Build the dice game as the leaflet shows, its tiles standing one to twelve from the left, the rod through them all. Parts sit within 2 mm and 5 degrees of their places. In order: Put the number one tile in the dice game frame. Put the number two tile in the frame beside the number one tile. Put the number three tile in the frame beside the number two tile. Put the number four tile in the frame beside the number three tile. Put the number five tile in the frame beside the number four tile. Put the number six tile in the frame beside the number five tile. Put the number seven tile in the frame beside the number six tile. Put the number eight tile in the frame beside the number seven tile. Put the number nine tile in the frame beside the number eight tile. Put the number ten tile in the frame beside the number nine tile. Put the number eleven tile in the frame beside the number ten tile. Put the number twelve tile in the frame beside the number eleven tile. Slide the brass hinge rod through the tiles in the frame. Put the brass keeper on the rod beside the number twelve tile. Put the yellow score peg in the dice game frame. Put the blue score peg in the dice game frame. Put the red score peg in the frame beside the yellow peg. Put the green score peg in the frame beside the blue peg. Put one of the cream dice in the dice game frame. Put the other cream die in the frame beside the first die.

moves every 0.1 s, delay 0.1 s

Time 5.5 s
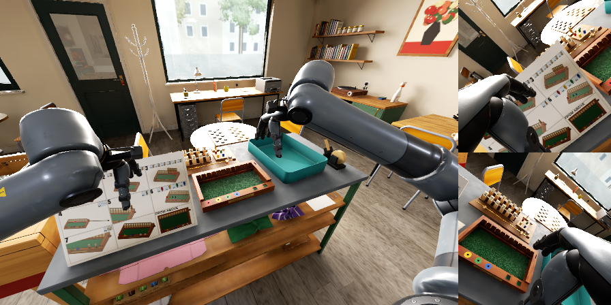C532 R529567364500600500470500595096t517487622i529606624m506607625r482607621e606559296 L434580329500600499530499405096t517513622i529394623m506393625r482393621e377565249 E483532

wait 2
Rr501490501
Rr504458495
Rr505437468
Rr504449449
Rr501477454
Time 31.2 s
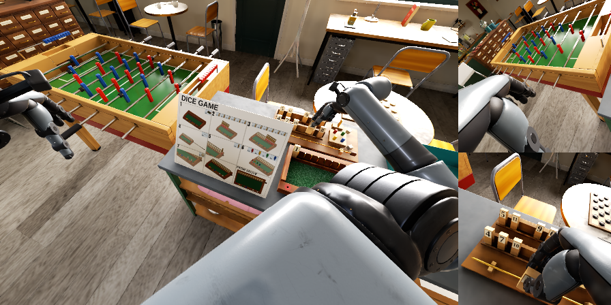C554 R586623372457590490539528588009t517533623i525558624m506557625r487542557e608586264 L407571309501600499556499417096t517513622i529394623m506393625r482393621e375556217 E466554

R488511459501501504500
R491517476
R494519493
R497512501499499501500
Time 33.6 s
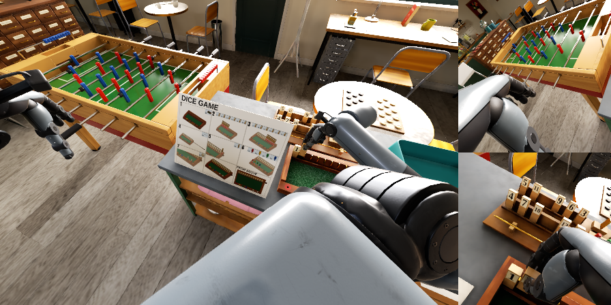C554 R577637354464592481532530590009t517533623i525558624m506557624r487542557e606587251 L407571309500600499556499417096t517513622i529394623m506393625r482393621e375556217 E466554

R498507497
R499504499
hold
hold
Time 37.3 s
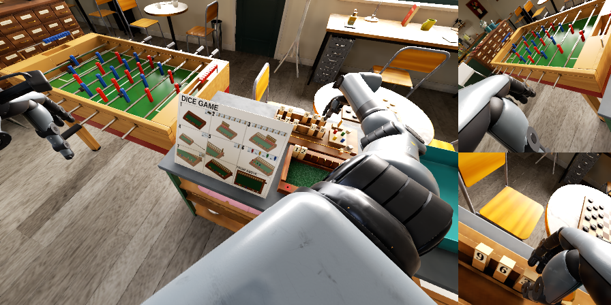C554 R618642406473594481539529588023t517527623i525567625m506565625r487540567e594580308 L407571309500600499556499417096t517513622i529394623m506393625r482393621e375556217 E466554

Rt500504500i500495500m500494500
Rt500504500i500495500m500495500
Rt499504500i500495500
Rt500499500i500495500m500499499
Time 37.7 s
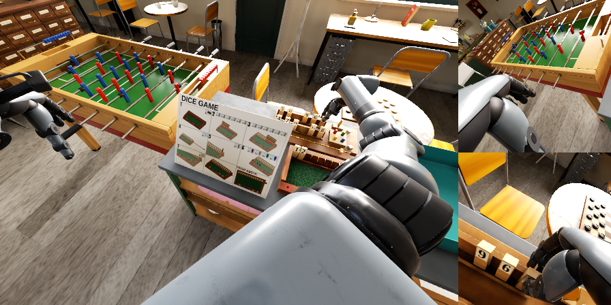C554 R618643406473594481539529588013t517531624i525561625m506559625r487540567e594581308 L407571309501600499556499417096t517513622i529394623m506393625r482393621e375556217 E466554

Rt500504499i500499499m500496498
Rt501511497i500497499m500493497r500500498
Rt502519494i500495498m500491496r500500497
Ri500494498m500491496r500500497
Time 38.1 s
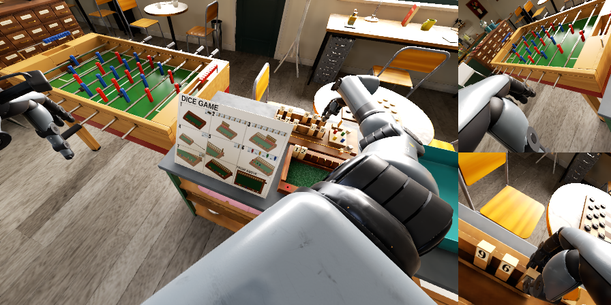C554 R618643406473594481539529588011t517531624i525559624m506558625r487540566e594581308 L407571309500600499556499417096t517513622i529394623m506393625r482393621e375556217 E466554

R500498500t502518494i499492497m500489495r500500497
R502490503r500500497
R503479507r500500497
R503466508m500490496r500500497
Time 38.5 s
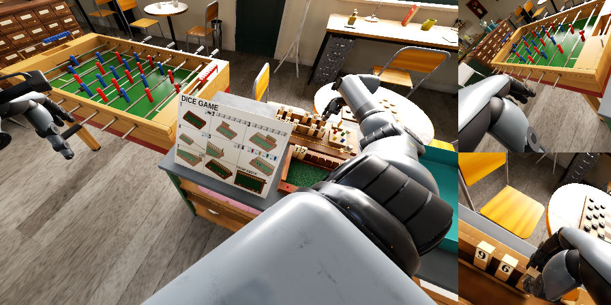C554 R618640407473594481539529588009t517533623i525559624m506557625r487540562e593579310 L407571309500600499556499417096t517513622i529394623m506393625r482393621e375556217 E466554

R500459505500500501500
R492468489500500502500r500501497e516498480
R485480471501501503500e526511458
R482489459502501503500e526517447
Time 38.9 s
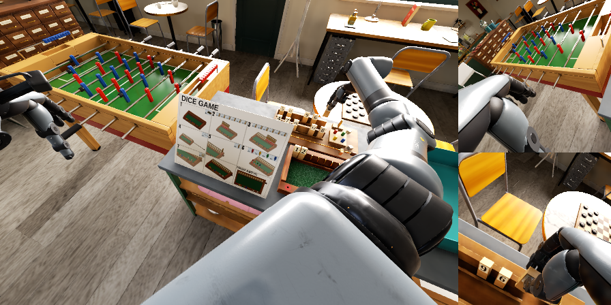C554 R616626405471594481538529588009t517533623i525559624m506557625r487541558e600577301 L407571309501600499556499417096t517513622i529394623m506393625r482393621e376556216 E466554

R479494455501501503500r500501499e520516446
R476497453501501504500e514516448
R475498453501501504500e509515449
R475498452501501504500e505513450
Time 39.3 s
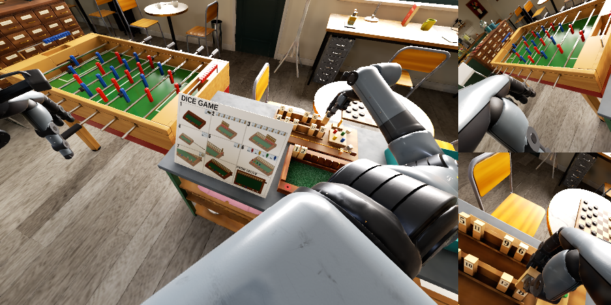C554 R606624386467593485539528588009t517533623i525559624m506557625r487542557e607584278 L407571309500600499556499417096t517513622i529394623m506393625r482393621e375556217 E466554

R476498452501501504500
R476498452500501504500
R475499453500500504500
R475504457501500504500
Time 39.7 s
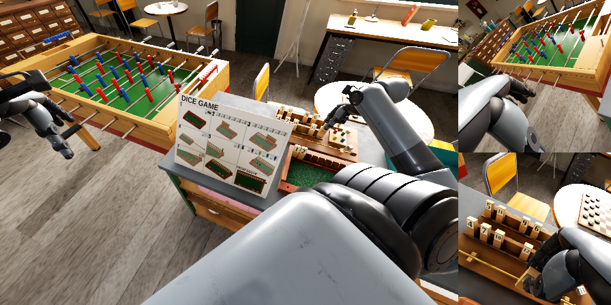C554 R595623365462592487539528588009t517533623i525559624m506557625r487542557e606589257 L407571309500600499556499417096t517513622i529394623m506393625r482393621e375556217 E466554

R477511464
R482517477500500502500
R490519492
R496514500
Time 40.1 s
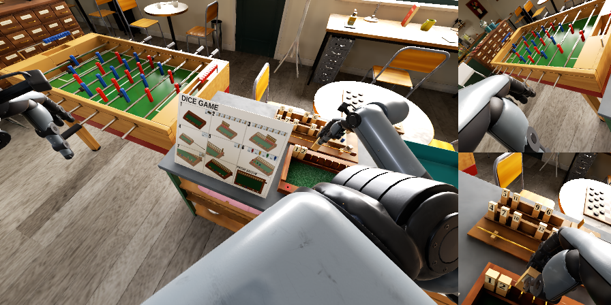C554 R587628353460591489538528588009t517533623i525559624m506557625r487542557e602592246 L407571309501600499556499417096t517513622i529394623m506393625r482393621e376556217 E466554

R499506502499500501500
hold
hold
hold
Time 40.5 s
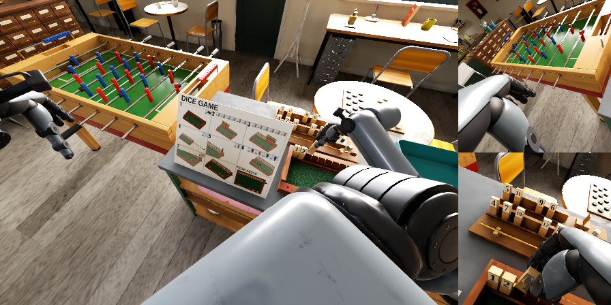C554 R586630353459590488538529588009t517533623i525559624m506557625r487542557e601593246 L407571309500600499556499417096t517513622i529394623m506393625r482393621e375556217 E466554

R500500499
hold
R500501500501498500500
R500501500502495500500
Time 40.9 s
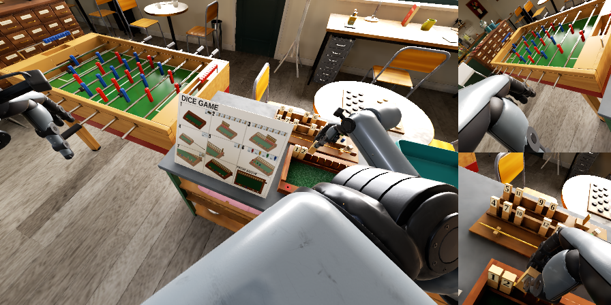C554 R586630353459590488537528588009t517533623i525559624m506557625r487542557e601593246 L407571309500600499556499417096t517513622i529394623m506393625r482393621e375556217 E466554

R500500500502495501500
R499501500502496501500
R498503500501498500500
R498504499
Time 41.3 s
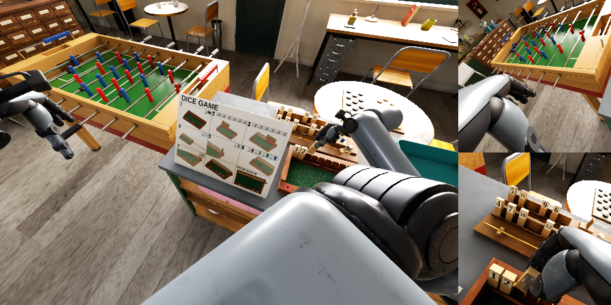C554 R586631353459590488531526591009t517533623i525559624m506557625r487542557e601593245 L407571309500600499556499417096t517513622i529394623m506393625r482393621e375556217 E466554

R498504498
R499504498
R501503498
R502501499499499498500
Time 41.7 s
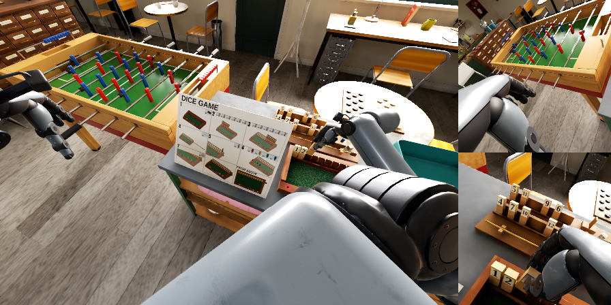C554 R585632352459590488531526591009t517533623i525559624m506557625r487542557e601593244 L407571309501600499556499417096t517513622i529394623m506393625r482393621e375556217 E466554

R499500501497497494500
R495501502496496490500
R493502502496496490500
R494503501497497492500
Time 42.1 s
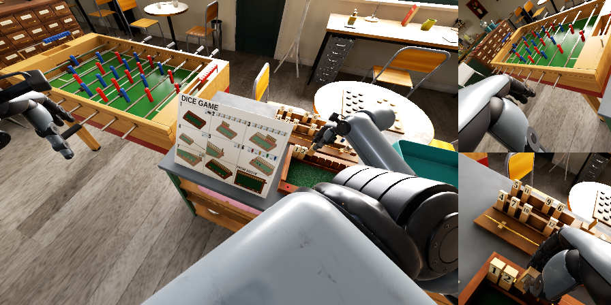C554 R585633352469594483530527591009t517533623i525559624m506557625r487542557e603591248 L407571309500600499556499417096t517513622i529394623m506393625r482393621e375556217 E466554

R496506499
R497509497
R498511496i500493498m500490495r500501499e500499496
R498511496
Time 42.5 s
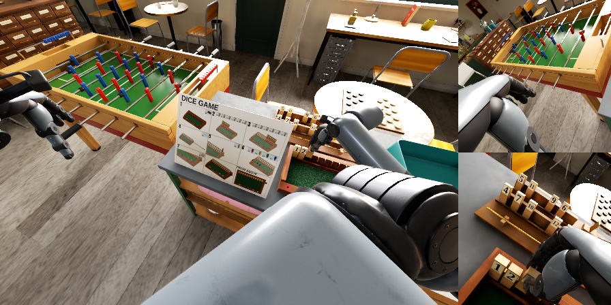C554 R583636352474595481530527592009t517533623i525559624m506557625r487542557e603591249 L407571309500600499556499417096t517513622i529394623m506393625r482393621e375556217 E466554

R498509497
R499507498
hold
R500501499
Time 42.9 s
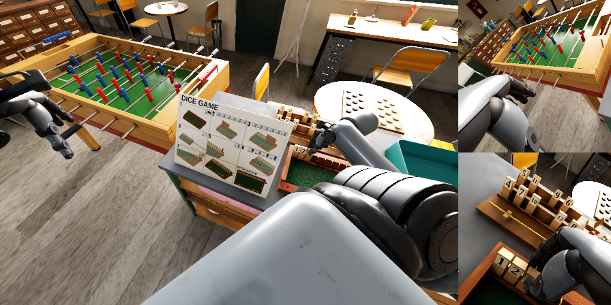C554 R582640351474595481530527592009t517533623i525559624m506557625r486543556e603591247 L407571309501600499556499417096t517513622i529394623m506393625r482393621e375556217 E466554

hold
hold
R500499500t501511497i500496499m500493497
Rt500503499i500499499m500498499
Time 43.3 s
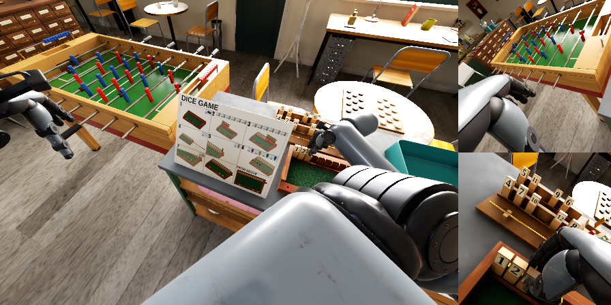C554 R582640350474595481530527592009t517533623i525559624m506557625r486543556e603591247 L407571309500600499556499417096t517513622i529394623m506393625r482393621e375556217 E466554

R500499500t500499500i500501500m500501500
R500499500t500499500i500501500m500502500
R500498500t500499500i500502500m500502500
R501496501t500498500i500503500m500502500
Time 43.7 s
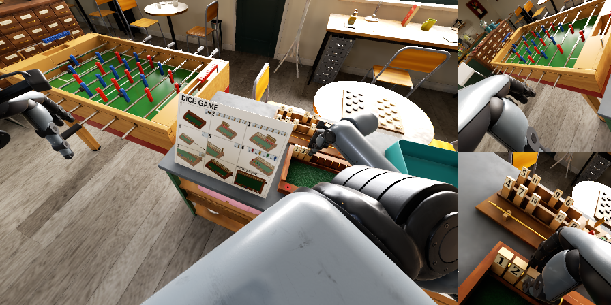C554 R582640351474595481530527592013t517531624i525560624m506559625r486543556e603591247 L407571309500600499556499417096t517513622i529394623m506393625r482393621e375556217 E466554

R503489505t500493500i501507500m500509500r500499503
R503481511t500490500i501510500m500512499r500498506
R499480525500502502500t500493500r500498508
R494484540500503503500r500499506
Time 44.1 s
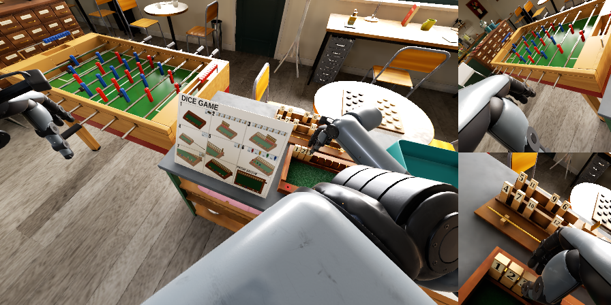C554 R583635353474595481530527592026t517525624i525567624m506567625r487541559e604590250 L407571309501600499556499417096t517513622i529394623m506393625r482393621e375556217 E466554

R490491550501504504500m500502500r500500504
R487497553501504504500r500500503
R485500553501504504500i500501500
R485500552502504503500
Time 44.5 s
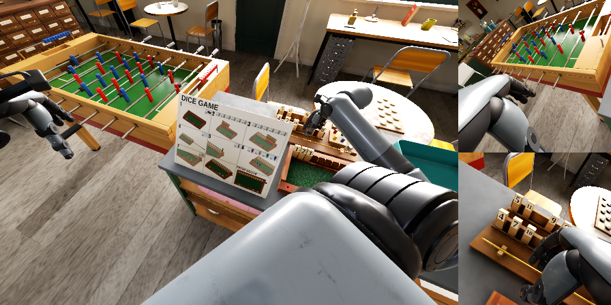C554 R579630373468593483533528590034t517521624i526571624m506572624r487540566e604592270 L407571309500600499556499417096t517513622i529394623m506393625r482393621e375556217 E466554

R485500552502504503500
R485501552502505504500
R484505549502504504500
R484509543502504503500
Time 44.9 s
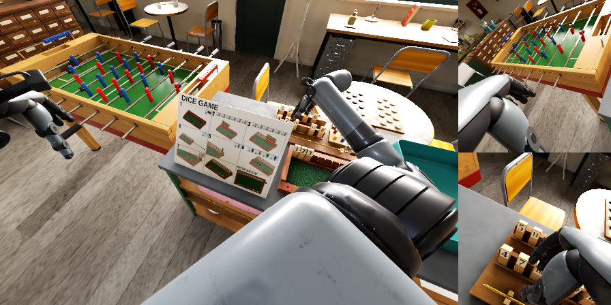C554 R572630399461591486537529588035t517521624i526572624m506572624r487540567e595592296 L407571309500600499556499417096t517513622i529394623m506393625r482393621e375556217 E466554

R485514527
R488516510e492503508
R493512501
hold
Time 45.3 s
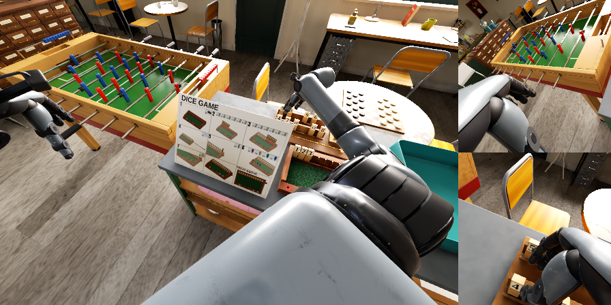C554 R566636408459590488539529587035t517521624i526572624m506572624r487540567e591593302 L407571309500600499556499417096t517513622i529394623m506393625r482393621e376556217 E466554

hold
hold
R496506499t500503500i500498500m500498500
R493511498500500501500t500505500i500496500m500496500
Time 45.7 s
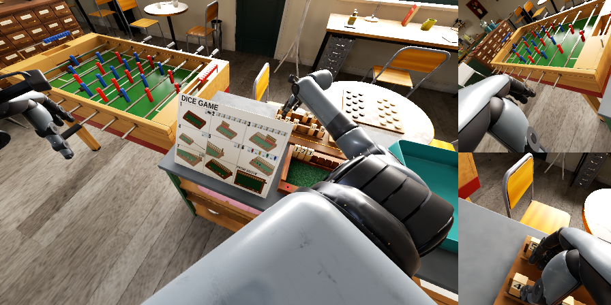C554 R566636409459590489539529587034t517521624i526572624m506572624r487540567e590593302 L407571309500600499556499417096t517513622i529394623m506393625r482393621e375556217 E466554

R492513498m500495500
R493512498t499504500i500496500m500495500
R494509498t499504500i500496500m500495500
R496506499t500504500i500496500m500495500
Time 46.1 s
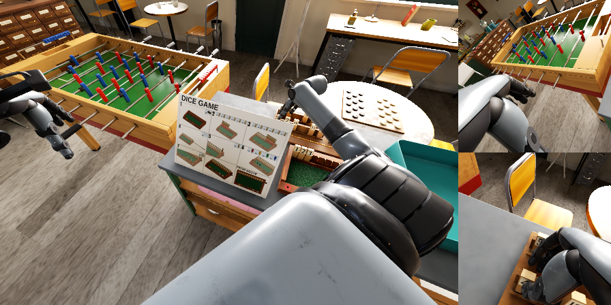C554 R563642408458590489539529587024t517527624i525568624m506566624r487540567e589596301 L407571309500600499556499417096t517513622i529394623m506393625r482393621e375556217 E466554

R498503499t500504500i500496500m500495500
Rt500504500i500496500m500495500
Rt500504500i500496500m500495500
Rt500504500i500496500m500496500
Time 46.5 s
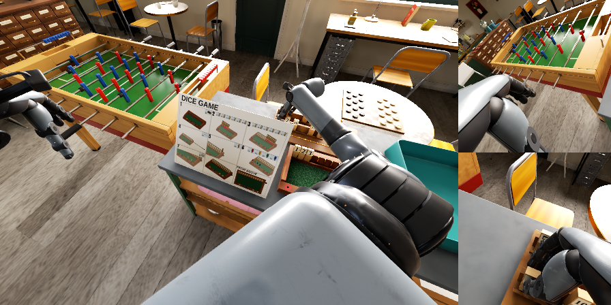C554 R562643408458590489539529587014t517531624i525562624m506560625r487540567e589596301 L407571309501600499556499417096t517513622i529394623m506393625r482393621e375556217 E466554

Rt500499500i500496500m500501500
Rt500503499i500499500m500498499
Rt501511497i500498499m500495498r500500498
Rt502518495i500495498m500491497r500500497
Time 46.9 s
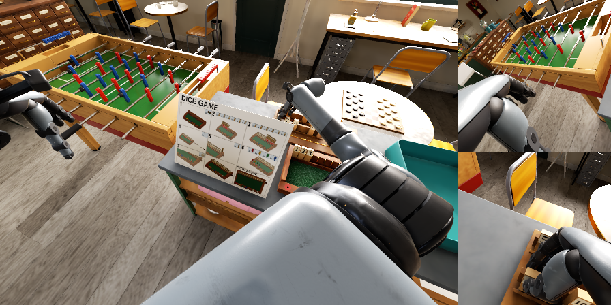C554 R562643408458590489539529587012t517532624i525560625m506560625r487540567e589596301 L407571309501600499556499417096t517513622i529394623m506393625r482393621e375556217 E466554

Rt502519494i499493497m500491496
R500500500i499492498m500490496r500500497
R500498501r500500497
R502489504r500500497
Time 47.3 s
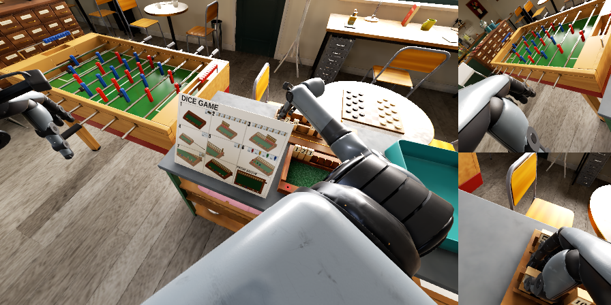C554 R562643408458590489539529587009t517534623i525560624m506559625r487540563e589596301 L407571309501600499556499417096t517513622i529394623m506393625r482393621e375556217 E466554

R504477507i499492497r500500497
R506464508
R509455505500501501500t502516494i499493497m500491496r500501497
R516463486500501502500t502516495
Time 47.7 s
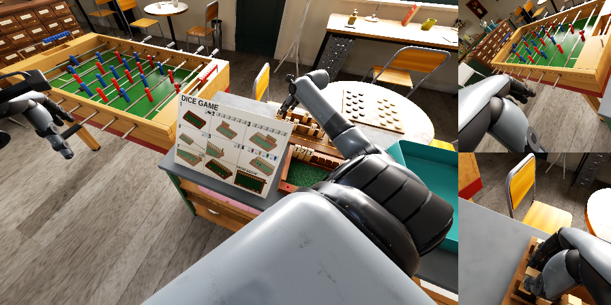C554 R564631410458590489539529587009t517534624i525559624m506559625r487540559e590591304 L407571309500600499556499417096t517513622i529394623m506393625r482393621e375556217 E466554

R522477465501501503500r500501498
R524489453502501503500t502517494r500501499
R525495448501500503500
R525498447501500503500e515507446
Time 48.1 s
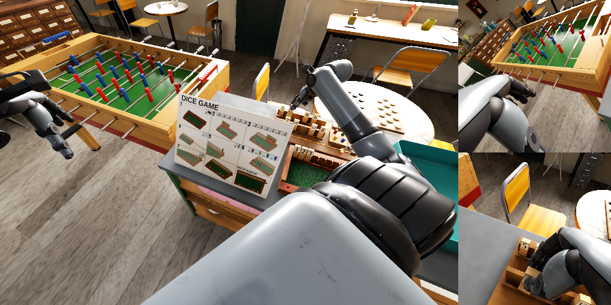C554 R572622398454589492540529587009t517534623i525560624m506559625r487542557e597592292 L407571309501600499556499417096t517513622i529394623m506393625r482393621e375556217 E466554

R524499448501501504500e511506445
R523499448501501504500i499492497m500490495r500501499
R524499448501501503500
R524499447500501503500
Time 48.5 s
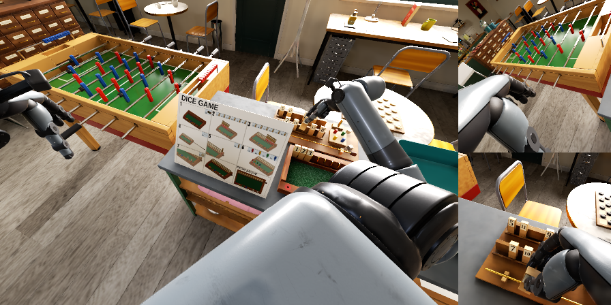C554 R583621373450586495539528587009t517534623i525560624m506559625r486543556e602596262 L407571309501600499556499417096t517513622i529394623m506393625r482393621e375556217 E466554

R523500448500501504500t502518494
R520508455501500504500
R515517464501500503500
R507522480
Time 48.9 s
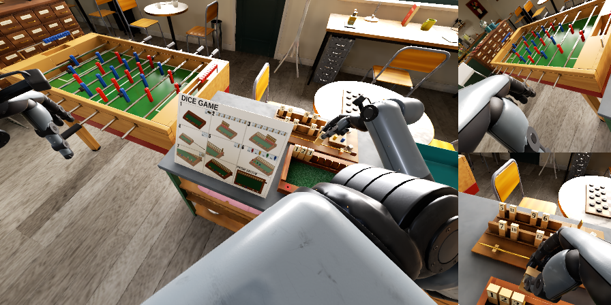C554 R591622355446584497539528588009t517534623i525560624m506558625r486543556e599597246 L407571309501600499556499417096t517513622i529394623m506393625r482393621e375556217 E466554

R500521496
R499513502
R500505501
hold
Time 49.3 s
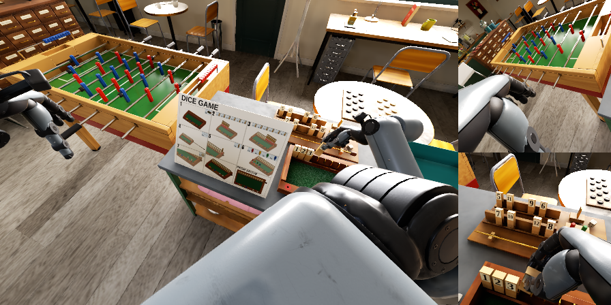C554 R592630350445583497539529588009t517534623i525560624m506558625r486543556e595598241 L407571309501600499556499417096t517513622i529394623m506393625r482393621e375556217 E466554

hold
hold
hold
R499502501501497500500
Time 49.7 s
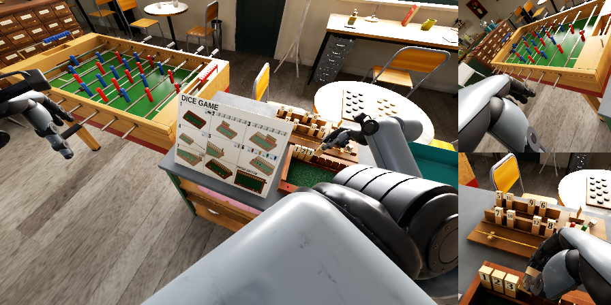C554 R593630350445583497539529587009t517534623i525560624m506558625r486543556e595598241 L407571309500600499556499417096t517513622i529394623m506393625r482393621e375556217 E466554

R497505500502495499500
R497505499
R499504498500499500500
R501503498
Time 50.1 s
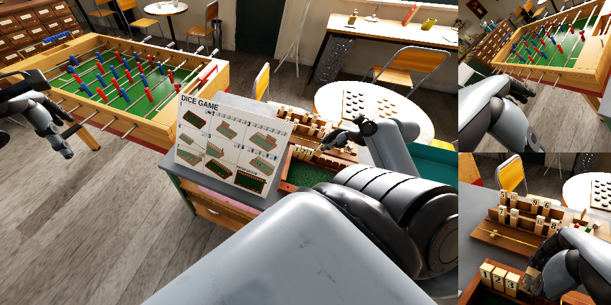C554 R592632350446584496535527590009t517534623i525560624m506558625r486543556e595599241 L407571309500600499556499417096t517513622i529394623m506393625r482393621e375556217 E466554

R502502499500499499500
R499500501498498495500
R495500502496496491500
R493501502496496490500
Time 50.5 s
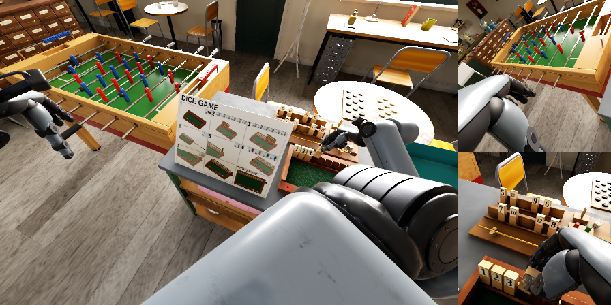C554 R592633350450586493534527590009t517534623i525560624m506559625r486543556e596597242 L407571309500600499556499417096t517513622i529394623m506393625r482393621e375556217 E466554

R494503501497497492500
R496505499498498495500
R497508497
R498510497
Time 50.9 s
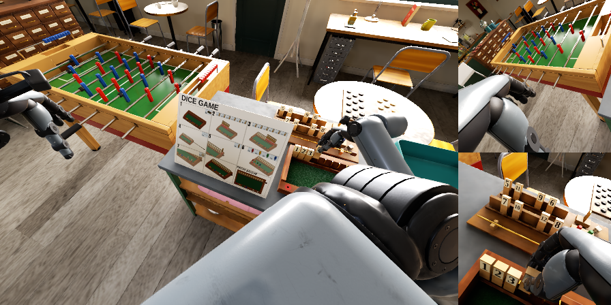C554 R590634350459590487533528590009t517534623i525560624m506558625r486543556e598596243 L407571309501600499556499417096t517513622i529394623m506393625r482393621e375556217 E466554

R497512496
R498510496
R499507498
R499504499
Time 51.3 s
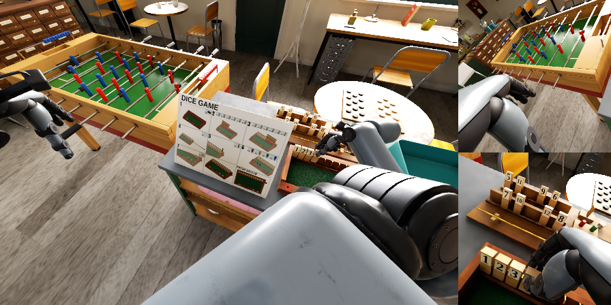C554 R589639348459590487533528590009t517534623i525560624m506558625r486543556e596598241 L407571309500600499556499417096t517513622i529394623m506393625r482393621e375556217 E466554

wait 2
R500499500t501513496i500494498m500493497
Rt500505499i500498500m500497499
R501499500t500499500i500501500m500501500
Rt500499500i500501500m500501500
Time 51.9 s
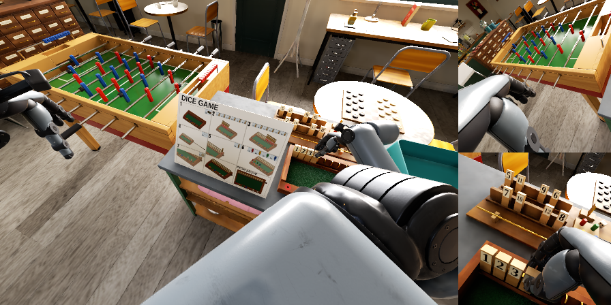C554 R589639348459590487533528590009t517533624i525560624m506559625r486543556e596598241 L407571309501600499556499417096t517513622i529394623m506393625r482393621e375556217 E466554

R501499500t500499500i500502500m500502500
R501497500t500498500i500503500m500502500
R504489503t500495500i501506500m500507500r500499502
R506481509t500490499i501510500m500511499r500499505
